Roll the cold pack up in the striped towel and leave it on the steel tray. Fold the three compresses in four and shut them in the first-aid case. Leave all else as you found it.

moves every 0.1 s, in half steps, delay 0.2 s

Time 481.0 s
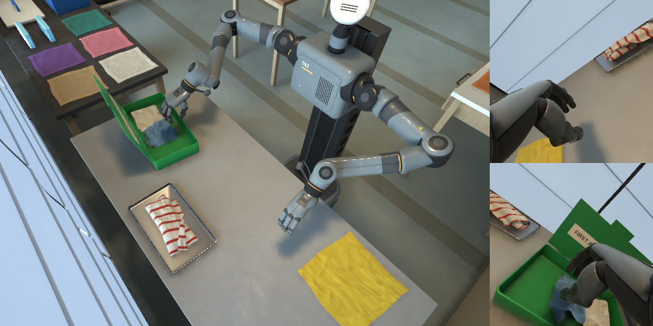C552 R434736490486599490420483443042t517518624i526576625m506576624r485576621e490684595 L545742376489599488564516575043t517483623i526424624m506423624r485423621e656685407

R518502481503486499500 L468498558501494498500
R520502482501484498500 L469498561501494498500
R521504480501484498500 L468496562503494499500
R521504480501484498500 L468498562503494499500e451534489
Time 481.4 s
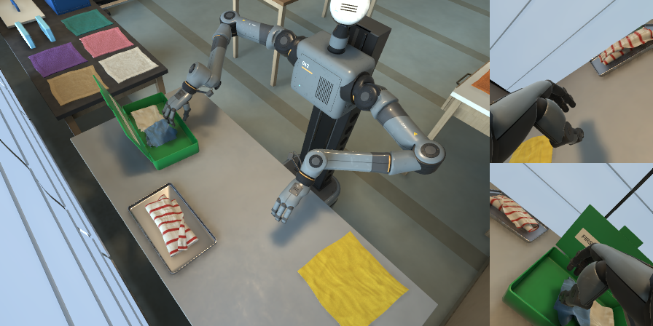C552 R437737486487599491425484436043t517517624i526576625m506577625r485577621e489685594 L539742386491599489561515578044t517483623i526423624m506423624r485423621e649694405

R521502480501484498500 L466498561501492498500e446532489
R519502479504484498500 L466498561501492498500
R519504479504484498500 L468498562504494498500
R520504482501484498500 L468498562504494498500
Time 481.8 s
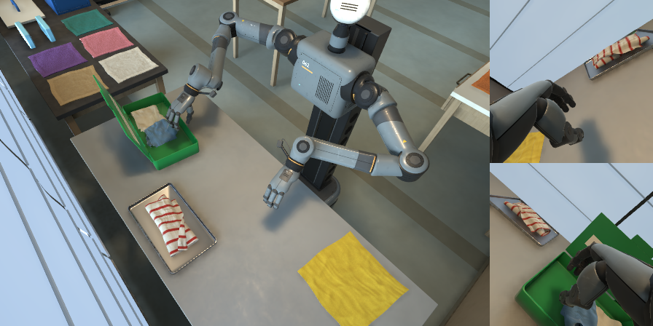C552 R442738482490599490433486427043t517517624i526577625m506577625r485577621e488685592 L532742400492599489556513581044t517483623i526423624m506423624r485423621e637702403

R520502482501484498500 L466496561501494498500
R521502480501484498500 L466496561501494498500
R521502480501484498500 L466498561503494499500
R521502480503484499500 L466498561503492499500
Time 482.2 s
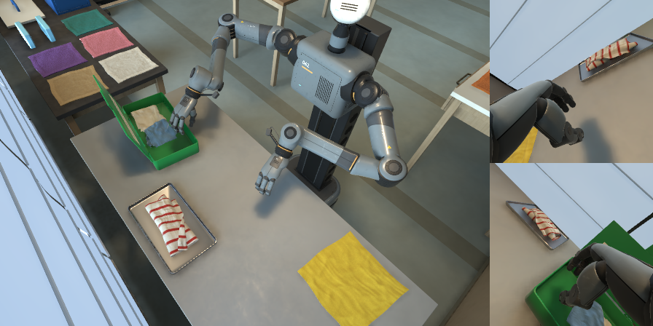C552 R446738478492599491442488419043t517517624i526577625m506577625r485577621e487686589 L525741413494599490553512584044t517483623i526423624m506423624r485423621e622709403

R519502479503484499500 L468498562501492498500e426516515
R519502479502484497500 L468498562501494498500e430512517
R520504482502484497500 L468498562503494499500e431512522
R520502482501484498500 L467498560503494499500
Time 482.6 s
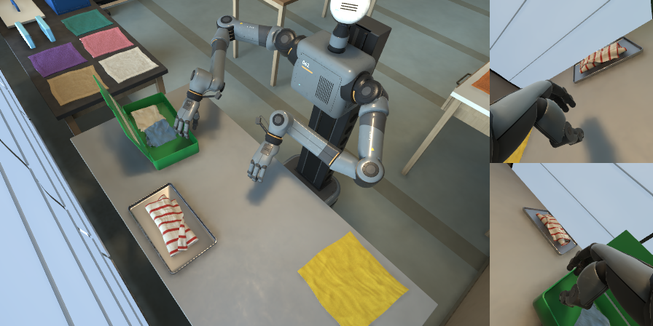C552 R452739473495600492454491412043t517517624i526577625m506577625r485577621e485687586 L517741429495600492547510588044t517483623i526423624m506423624r485423621e607713407

R520502482501484498500 L468496558503494499500
R517502482501486498500 L470498554503494499500
R515502486503488499500 L475498546501494498500e448492521
R513500487503492499500 L481500536501496498500e461476507
